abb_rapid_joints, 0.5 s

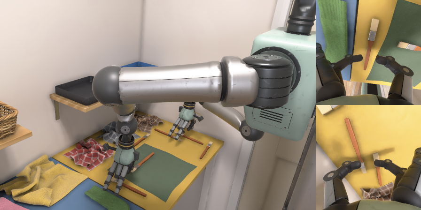R joints 6 -6 20 99 -29 -105 -71, 478 -299 851, 0 0 -100, 19 98 0, 28, tips 0 -25 129, 23 102 129, 0 20 131, -23 103 129. L joints 83 31 -119 93 -57 -8 -110, 498 182 852, 1 -1 -100, 16 -99 1, 28, tips 0 26 129, 23 -103 129, 0 -20 131, -23 -100 131. Torso joints 856. Base. Camera -24 854 1549, 47 -79 -41, -84 -54 8
T_ROB_R: MoveAbsJ [6.3,-5.6,20.2,99.4,-28.9,-105.2,-70.5], vmax, fine, tool0;
T_ROB_R: g_MoveTo 27.9;
T_ROB_R: Set_thumb [0.0,-25.3,128.9];
T_ROB_R: Set_index [23.0,102.4,129.0];
T_ROB_R: Set_middle [0.0,20.3,130.6];
T_ROB_R: Set_ring [-23.0,102.6,128.9];
T_ROB_L: MoveAbsJ [83.1,30.8,-119.5,92.8,-56.7,-7.8,-109.7], vmax, fine, tool0;
T_ROB_L: g_MoveTo 27.9;
T_ROB_L: Set_thumb [0.0,25.5,128.8];
T_ROB_L: Set_index [23.0,-103.2,128.5];
T_ROB_L: Set_middle [0.0,-20.1,130.5];
T_ROB_L: Set_ring [-23.0,-100.2,131.4];
Set_torso [856.5];
Set_base [0.0,0.0,0.0];

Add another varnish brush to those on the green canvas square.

T_ROB_R: MoveAbsJ [6.9,-5.3,22.5,98.4,-30.2,-104.8,-74.3], vmax, fine, tool0;
T_ROB_R: g_MoveTo 21.7;
T_ROB_R: Set_thumb [0.0,-21.7,128.2];
T_ROB_R: Set_index [23.0,102.1,130.0];
T_ROB_R: Set_middle [0.0,17.7,129.6];
T_ROB_R: Set_ring [-23.0,101.6,130.5];
T_ROB_L: MoveAbsJ [82.9,30.1,-120.0,92.0,-56.2,-7.5,-112.3], vmax, fine, tool0;
T_ROB_L: g_MoveTo 21.6;
T_ROB_L: Set_thumb [0.0,21.7,128.1];
T_ROB_L: Set_index [23.0,-101.7,129.7];
T_ROB_L: Set_middle [0.0,-17.7,129.6];
T_ROB_L: Set_ring [-23.0,-101.4,129.7];
Set_base [0.1,0.1,0.0];
